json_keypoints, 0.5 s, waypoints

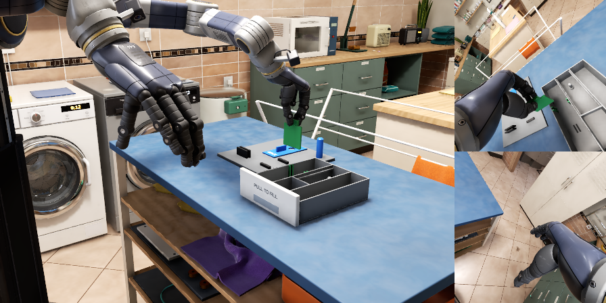R 376 -333 276, 0 0 -100, 94 -34 0, 96, tips 15 -12 123, 21 106 124, 4 106 125, -13 107 122, -28 104 102. L 575 204 173, 0 2 -100, -77 -64 -1, 3, tips 15 -36 125, 23 -55 126, 6 -54 126, -10 -42 56, -22 -41 51. Base. Camera 528 -888 463, -10 94 -32, 99 10 -1
{"right": {"points": [376.3, -333.5, 396.0, 322.0, -313.1, 276.0, 430.9, -352.9, 276.0], "thumb": [14.9, -12.0, 123.1], "index": [21.1, 105.6, 124.2], "middle": [3.9, 106.3, 125.3], "ring": [-12.5, 106.7, 121.6], "little": [-28.2, 104.4, 102.2]}, "left": {"points": [575.6, 201.1, 293.3, 566.6, 196.3, 173.2, 584.2, 210.9, 173.5], "thumb": [15.1, -36.5, 124.5], "index": [23.2, -54.7, 125.6], "middle": [6.4, -53.9, 125.5], "ring": [-10.0, -42.5, 56.1], "little": [-21.6, -41.3, 51.0]}, "base": [0.0, 0.0, 0.000]}

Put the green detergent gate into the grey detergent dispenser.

{"right": {"points": [376.4, -333.4, 395.8, 322.0, -312.9, 275.9, 431.0, -352.7, 275.8]}, "left": {"points": [592.6, 176.5, 255.3, 585.0, 172.4, 135.2, 600.8, 185.5, 135.5], "thumb": [17.0, -54.4, 118.3], "index": [21.9, -47.0, 122.4], "middle": [5.6, -44.8, 121.3], "ring": [-10.1, -42.7, 55.7], "little": [-21.0, -40.5, 51.8]}, "base": [0.0, 0.1, 0.000]}
